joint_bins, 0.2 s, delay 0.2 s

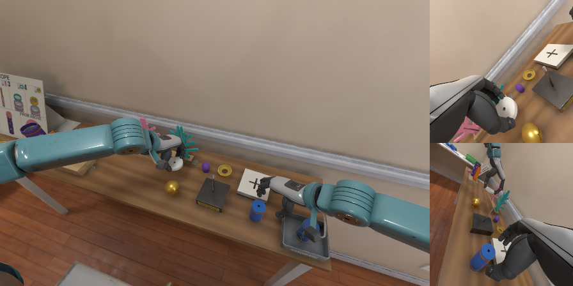R joints 68 43 -92 112 47 -35 33, 424 -49 909, 0 18 -98, 62 77 14, 57, tips 15 11 124, 21 83 125, 4 83 125. L joints 47 65 -61 120 40 -60 49, 459 272 936, 0 0 -100, -98 18 0, 43, tips 16 -18 124, 22 -76 125, 4 -77 125. Torso joints 364. Base. Camera 127 25 1422, 67 22 -71, 31 -95 0

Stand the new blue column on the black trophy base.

129 119 126 120 133 126 120 153 128 128 128 128 128 128 128 128 128 128 128 128 128 128 128 128 76 128 128 128 128 128 128 128 128 128 128 128 128 128
